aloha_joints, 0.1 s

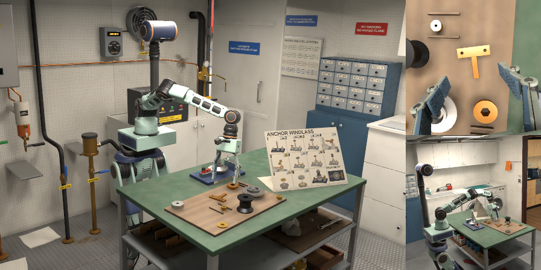R joints 19 62 50 65 120 -73 101, 690 -12 960, 10 -23 -97, -93 -35 -2, 92. Torso joints 393. Base. Camera 1873 -1194 1640, -72 64 -28, 66 75 3
[0.334, 1.079, 0.865, 1.128, 2.093, -1.274, 1.767, 0.67, 0.393, 0.000, 0.000, 0.000]

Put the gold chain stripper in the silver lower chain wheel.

[0.343, 1.139, 0.838, 1.052, 2.112, -1.281, 1.804, 0.67, 0.393, 0.000, 0.000, 0.000]
